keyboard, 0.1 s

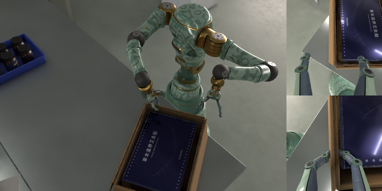R 77 1095 885, 43 88 -21, -29 -8 -95, 5, tips 0 -8 96, 0 9 97. L 285 998 785, -21 82 -53, -93 0 37, 83, tips 0 50 96, 0 -50 97. Camera 1261, 1 75 66, 100 -1 0

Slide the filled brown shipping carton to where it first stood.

R> r1 x5 thumb 0 -12 5 index 0 15 8 L> x1
